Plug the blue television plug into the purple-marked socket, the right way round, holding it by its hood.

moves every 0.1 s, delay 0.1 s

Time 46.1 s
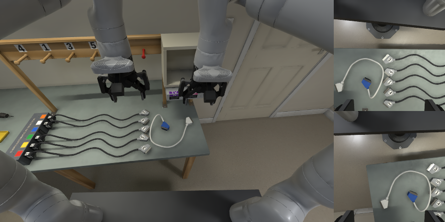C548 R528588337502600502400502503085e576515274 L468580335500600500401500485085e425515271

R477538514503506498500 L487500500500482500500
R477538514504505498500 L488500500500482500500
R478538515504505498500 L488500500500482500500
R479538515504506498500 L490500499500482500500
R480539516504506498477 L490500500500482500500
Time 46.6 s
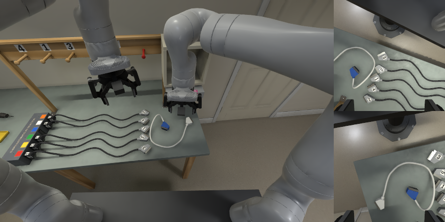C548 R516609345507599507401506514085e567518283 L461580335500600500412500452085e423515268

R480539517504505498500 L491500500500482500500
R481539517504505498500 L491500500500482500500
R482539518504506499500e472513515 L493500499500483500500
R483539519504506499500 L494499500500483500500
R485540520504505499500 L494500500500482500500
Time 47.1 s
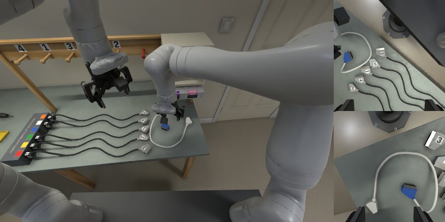C548 R505631354512598512404509526062e552524294 L457580335500600500434500425085e421515266

R485539520505505499500 L494500500500482500500
R487539521505505499500 L496500500500483500500
R488539522504505498500 L497500500500483500500
R491539523504506499500 L497500500500482500500
R491540523504506499500 L497500500500482500500
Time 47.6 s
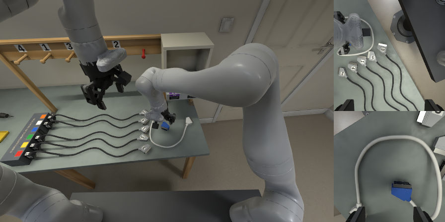C548 R498653366517597518407510536062e536535304 L454580335500600500463500407085e420515265

R495534522504504499500 L499500500500485500500
R496525517503503500500 L500500500500489500500
R498514511503502500500 L501500499500493500500
hold
hold
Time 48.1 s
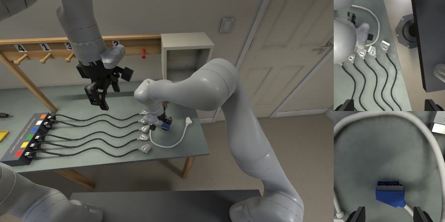C548 R495667375520596521410510543062e526546312 L454580335500600500485500401085e420515265

hold
R501502500
R503512503499500502500
R506524506498501503500e500508511
R508530507
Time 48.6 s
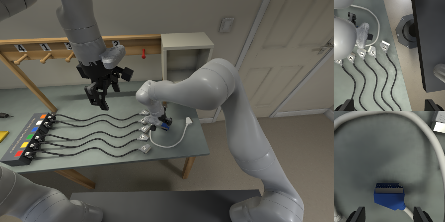C548 R496670375519596521410508543062e526547313 L454580335500600500485500401085e420515265

R504527505
R503519504500500501500
R503511503
hold
R499501500
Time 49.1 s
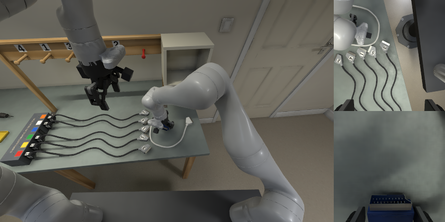C548 R498681378517596520410507543062e524552318 L454580335500600500485500401085e420515265

hold
R500500500500500500460
R500500500500500500460
R500500500500500500460
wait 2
R500500500500500500460
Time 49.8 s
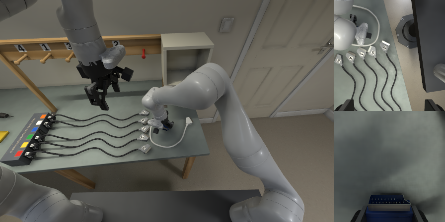C548 R498681378517596520410507543052e524552318 L454580335500600500485500401085e420515265

R500500500500500500490
R500500500500500500490
R500500500500500500490
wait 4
R500496497500503503500
R501492493500506507500
R501486490500509510500
R501485488499512512500
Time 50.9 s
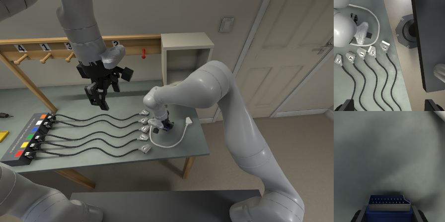C548 R498680377515597519411504546052e527550317 L454580335500600500485500401085e420515265

R502483488498513514500
R503484489497513514500
R504484489496513513500
R504484489496513513500
R504485490495513513500
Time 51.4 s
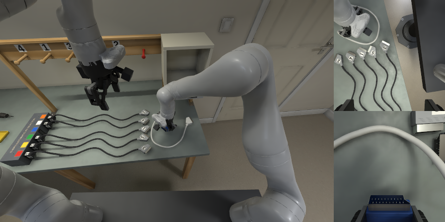C548 R499672371496599515426486565052e542538315 L454580335500600500485500401085e420515265

R505485490495512513500
R506486490494512513500
R506486491494513513500 L501500500
R506486492493513512500 L505504501503497500500
R507486492492512512500e530493500 L511509501506494499500
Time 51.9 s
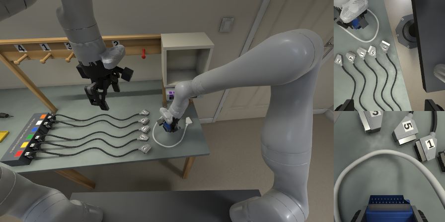C548 R503663364473596510451478585052e559531314 L454580335500600500485500401085e420515265

R508487492491511512500 L516513501509491498500
R508489493491511512500 L519515502512489498500
R508489494491511511500 L521515502513489497500
R509490494491510511500 L521515502513490497500
R508491495491510510500 L519514502512490496500
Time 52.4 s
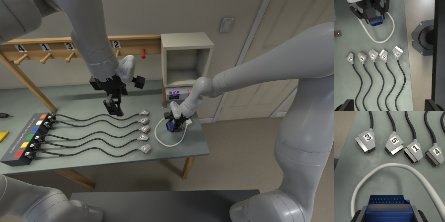C548 R507656360455589504476484596052e575528314 L463587336502598517502517402085e416514258

R508492496491509510500 L519513501511490495500
R507493496491508509500 L517513501511491495500
R509494497491508508500 L518513501511492496500
R507494497491507508500 L516512501510492496500
R507495498492506508500 L516512501509492495500
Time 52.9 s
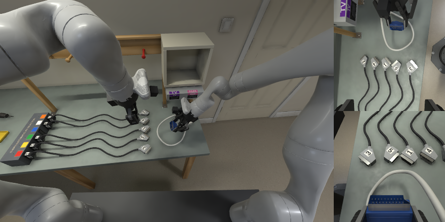C548 R511652358442582499493497600052e588529315 L472595337503594535520534408085e412515254

R507496498492506507500 L514511502509493495500
R507495498492506506500 L514510501509494495500
R506496498492505506500 L513510501508494496500
R506496499492505506500 L513510501507494496500
R506497499493505506500 L512510501507495495500
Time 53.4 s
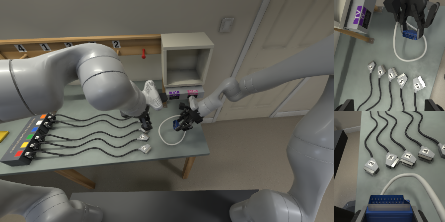C548 R515649357431572494506514599052e596531318 L481601338505585552537547420085e412515255

R505496499493504506500 L512509500508495495500
R505496499493504505500 L512509501507495496500
R506497500493504505500 L512509501507495495500
R505498499493504505500 L511508501507496495500
R505497499492504505500 L511508500506496496500
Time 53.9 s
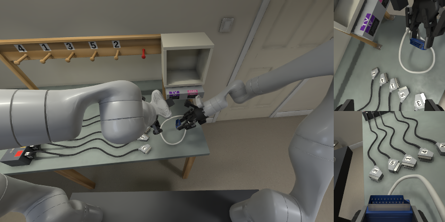C548 R518647356423564491512528595052e602534320 L487606338506577563549552431085e416514259

R505497499492504504500 L511508500506495495500
R505498500493503504500 L511508501507496495500
R505498500493503505500 L511509501507496495500
R505498499492503505500 L511509501507496495500e519501509
R506497499492503505500 L512509501507496495500e521502507
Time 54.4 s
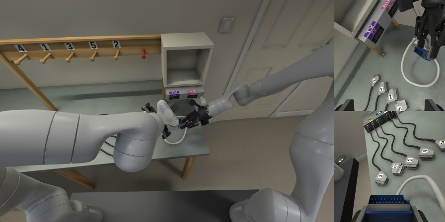C548 R521646356418556488516542589052e607538324 L493611339507569572560555442085e423515265

R505497500492503505500 L512509501507496494500e523503506
R505498500491503505500 L512509501507496494500e525503505
R505498500491503505500 L512509501507496494500e527504504
R505498500491503505500 L512510501507496494500e530506502
R505497500491503505500 L513510501507496493500e533507500
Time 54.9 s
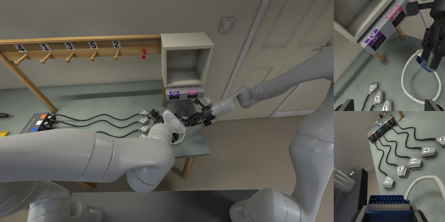C548 R524644356412546485517558580052e613543328 L500616339508558581570554454085e436516268

R506498500490503505500 L514510501508496493460e535509497
R506498500490503505500 L514511501508496493460e537511497
R505498500490502506500 L514511501508496492460
R505498500489502506500 L514511501508497492500
R506498500488502506500 L515512501509497492500
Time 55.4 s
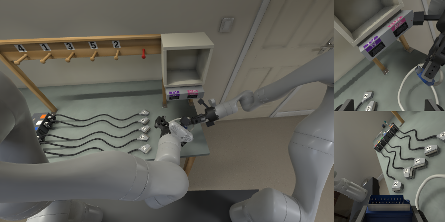C548 R527643356408534483514573567052e618549332 L508622340508545589581549467085e455521267

R506497500488501506500 L516512500509497491461
R506498500488501506500 L517512500509497490500
R505498500487501506500 L518513501510497490500
R506498501485501507500e506520513 L520516501511497489500
R507498500484500507500 L520516502512497488500
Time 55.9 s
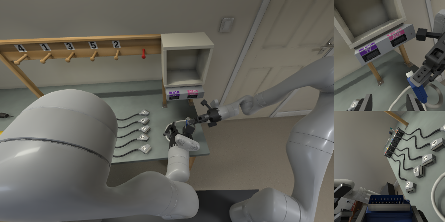C548 R530642356404519479507588547052e623558337 L517629340510528595590538480045e478533266

R506498500483500508500 L521517502512498487500
R506498501483499507500 L522517501513499487500
R506498500483499507500 L521517501513499487500
R504498500486499506500 L518514501510500489500
R503499500489499505500 L514511501508500492500
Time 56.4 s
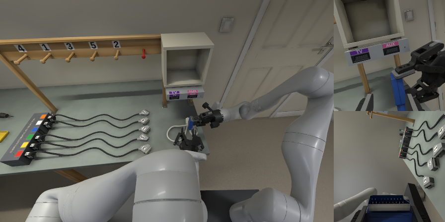C548 R533641356403501476496598520052e627571344 L527637341510506599597521489042e503558261

R502499500494499503500 L508506500505500495500
hold
hold
hold
L501500512501498499500
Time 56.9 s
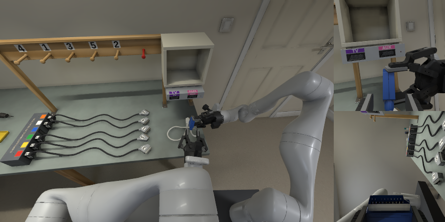C548 R535640356404492475490599506052e628576346 L532641341510495599599511491042e509567259

L502500524502495498500
L501499529
L502498525
L501498519
L501499511
